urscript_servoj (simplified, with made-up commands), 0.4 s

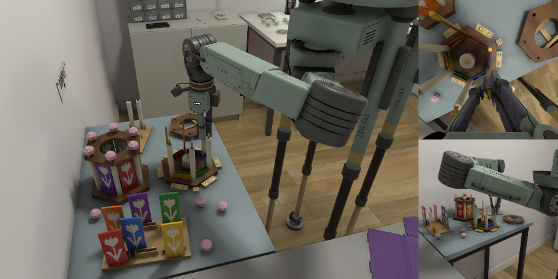R joints -42 105 74 137 67 89 -41, 488 -155 104, -1 0 -100, -83 -55 1, 10. Torso joints 618. Base. Camera 958 420 617, -53 -61 -59, -76 66 -1
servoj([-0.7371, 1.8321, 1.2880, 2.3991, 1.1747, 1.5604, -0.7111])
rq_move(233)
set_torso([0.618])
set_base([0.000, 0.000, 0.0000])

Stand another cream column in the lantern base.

servoj([-0.7415, 1.8311, 1.2848, 2.4056, 1.1808, 1.5561, -0.7136])
rq_move(205)
set_base([0.000, 0.000, 0.0001])
